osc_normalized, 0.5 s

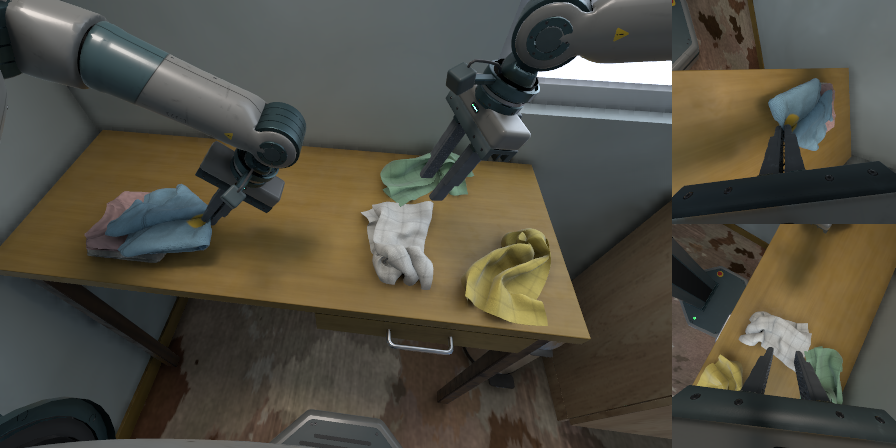R 544 -110 1007, 0 26 -96, 95 31 9, 39. L 491 294 920, 0 62 -79, 0 79 62, 4. Base. Head 7 53. Camera 130 9 1415, 60 7 -80, 12 -99 0

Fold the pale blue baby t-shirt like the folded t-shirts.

[0.068, -0.183, 0.034, -0.123, 0.047, -0.168, 0.39, -0.002, -0.338, -0.136, -0.104, 0.000, 0.002, 1.00, 0.000, 0.000, 0.000, 0.000, 0.000]
